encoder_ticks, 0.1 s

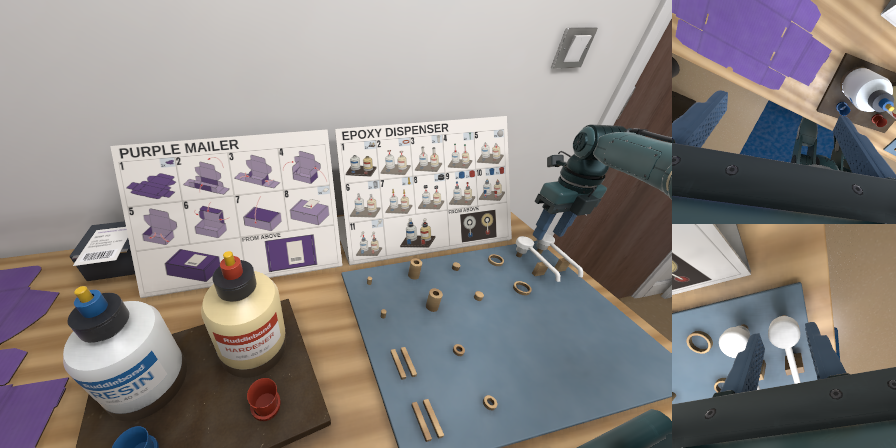R joints 94 64 -111 38 106 -79 -21, 464 -653 71, 2 -1 -100, -11 -99 0, 44. L joints -19 131 35 70 125 -111 15, 412 442 423, 0 0 -100, 16 -99 0, 110. Torso joints 344. Base. Head -19 36. Camera 112 -28 487, 76 -26 -59, -32 -95 0
3117,2773,781,2481,3249,1148,1807,44,1831,3542,2448,2841,3469,789,2222,110,344,0,0,2048,1834,2463

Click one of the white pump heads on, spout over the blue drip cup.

3091,2771,786,2477,3259,1167,1804,44,1831,3542,2448,2842,3469,789,2222,110,344,0,0,2048,1836,2463
